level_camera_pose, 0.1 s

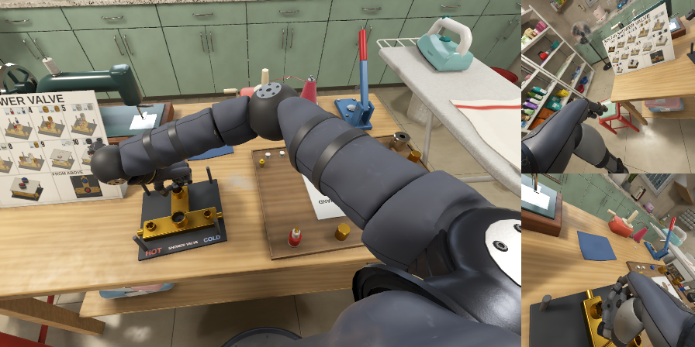R -228 526 394, 0 100 0, 54 0 84, 9, tips 18 29 107, 18 62 108, 6 44 68, -10 42 60, -22 41 55. L -524 281 -102, 0 100 0, 65 0 -76, 96, tips 15 12 123, 21 -106 124, 4 -106 125, -13 -107 122, -28 -104 102. Base. Head -30 50. Camera 594, 0 77 64, 100 0 0
R443631349500600500554500584009t500500500i500500500m500500500r500500500l500500500 L369570225500600500565500424096t500500500i500500500m500500500r500500500l500500500 B500500500 E500500

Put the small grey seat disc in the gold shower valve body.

R443634349500600500554500584006t500501498i501496498
